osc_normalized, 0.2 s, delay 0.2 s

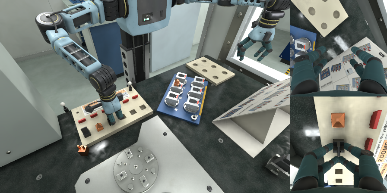R 434 -440 41, 0 0 -100, -100 5 0, 18, tips 19 -17 130, 19 17 131, -19 5 126, -19 -5 126. L 600 200 200, 0 1 -100, 66 75 1, 60, tips 19 38 131, 19 -38 131, -19 -38 131, -19 38 131. Base. Camera 819 -531 548, -59 39 -71, 57 82 -2

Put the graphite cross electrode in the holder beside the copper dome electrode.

[-0.003, 0.003, 0.186, 0.002, 0.000, 0.017, 0.93, 0.000, 0.000, 0.000, 0.000, 0.000, 0.000, 0.000, 0.000, 0.000, 0.000, 0.000, 0.000, 0.000, 0.000, 0.000, 0.000, 0.000, 0.000, -0.06, 0.000, 0.000, 0.000, 0.000, 0.000, 0.000, 0.000, 0.000, 0.000, 0.000, 0.000, 0.000, 0.000, 0.000, 0.000]
